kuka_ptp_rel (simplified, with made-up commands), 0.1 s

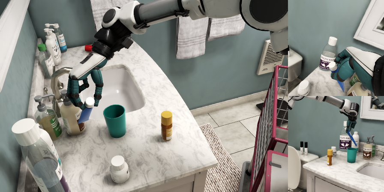R joints 92 33 0 77 55 65 -73, 410 -760 222, 32 14 -94, 79 -59 18, 21, tips 15 28 124, 24 65 125, 7 64 125, -10 43 56. Camera 793 -383 617, -71 -37 -60, -42 90 -6

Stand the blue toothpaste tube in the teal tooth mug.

PTP_REL {A1 0.97, A2 0.43, A3 -0.34, A4 -1.11, A5 0.78, A6 2.19, A7 3.57}
GRIP(6.5)
